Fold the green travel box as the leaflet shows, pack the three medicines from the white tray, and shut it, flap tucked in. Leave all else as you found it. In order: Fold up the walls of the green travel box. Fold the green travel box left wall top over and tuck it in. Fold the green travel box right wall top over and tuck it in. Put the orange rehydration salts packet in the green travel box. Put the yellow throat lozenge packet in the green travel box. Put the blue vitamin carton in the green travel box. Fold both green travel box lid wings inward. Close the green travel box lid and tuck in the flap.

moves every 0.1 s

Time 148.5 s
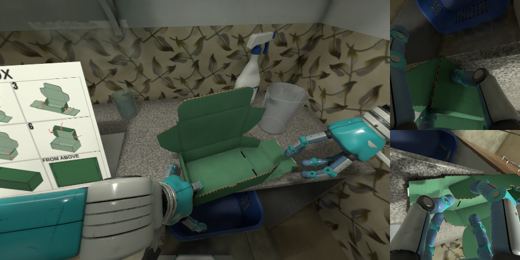C544 R565574297450586505417450525033t500490623i533500627m500536628r469500627e596543225 L497590285530586542417545468005t500502620i576500621m500484621r424500622e409537251 E500545

Ri487500499m500485498r514500498
Ri487500498m500486498r514500497
Ri487500497m500486497r513500497
Ri488500497m500487497 Lt500497499
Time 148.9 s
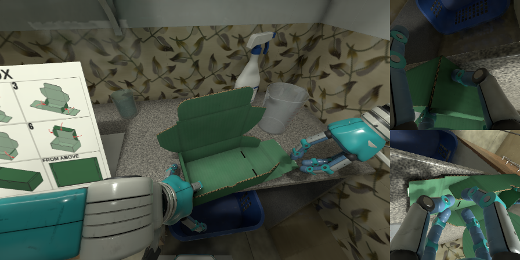C544 R565574297450586505417450525017t500490623i519500625m500520626r484500625e596543225 L497590285530586542417545468005t500502620i576500621m500484621r424500622e409537251 E500545

R497499499500501500500m500490497r506500498
R480498498499504501500 L497500499500502500500
R462497497498507501500m500497499 L493500498500505500500
R453496497498508501500 L490500498500506500500
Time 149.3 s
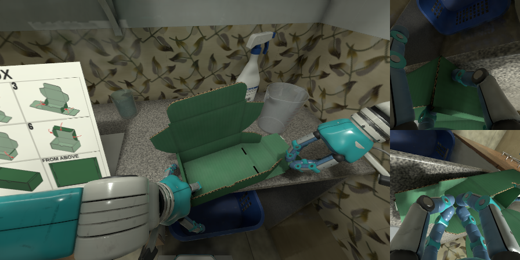C544 R559573297449586506419450529008t500490623i511500623m500511623r490500623e591544224 L496590284531586541416545470005t500503621i576500621m500484621r424500622e407537251 E500545

R452496497498509501500i499500500e468508496 L490500498500506500500t500496498m500518490
R453497497499509502500e467507495 L491500498500506500500m500517490
R452497496499509502500m500501501e468505495 L491499498500506500500t500495497
R452496496498508502500e468502496 L491499497500506500500m500516491
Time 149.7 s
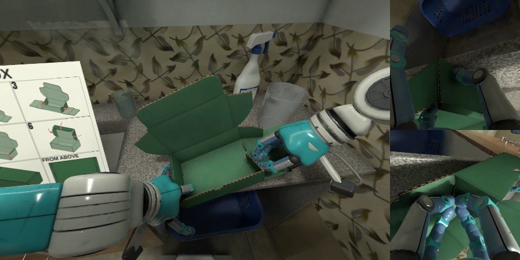C544 R535572296448585511425449542006t500490623i509500623m500510623r490500623e577547222 L492590284535586538413545478004t500504622i576500621m500487619r424500622e402534253 E500545

R452497496498508501500i503500501e467501496 L492500497500506500500t500493496
R454497496498508501500i503500501 L492499498500506500500t500496498i499500501m500508496r501500500
R456497497499508501500i504500501 L492499498501505500500m500505498
R461499498499505501500i502500500 L495499499501503500500t500497499m500502500
